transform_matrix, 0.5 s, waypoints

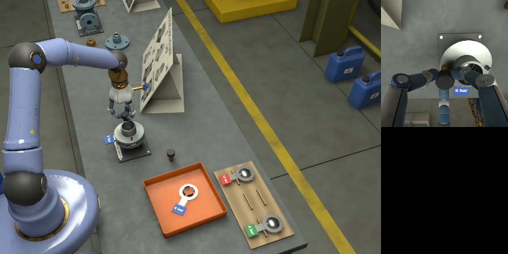R 395 363 143, 0 0 -100, -51 -86 0, 25, tips 0 -19 146, 17 10 147, -20 10 146. Base. Camera 284 -742 1222, 22 65 -73, 95 -32 0
matrix: 0.862 -0.506 -0.005 0.395 -0.506 -0.862 0.002 0.363 -0.005 0.001 -1.000 0.143; gripper: 0.025; thumb: 0.000 -0.019 0.146; index: 0.017 0.010 0.147; middle: -0.020 0.010 0.146
base: 0.000 0.000 0.000

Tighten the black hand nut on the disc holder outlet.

matrix: 0.747 -0.665 -0.005 0.396 -0.665 -0.747 0.002 0.363 -0.005 0.002 -1.000 0.143; gripper: 0.029; thumb: 0.000 -0.022 0.146; index: 0.020 0.011 0.147; middle: -0.021 0.012 0.147
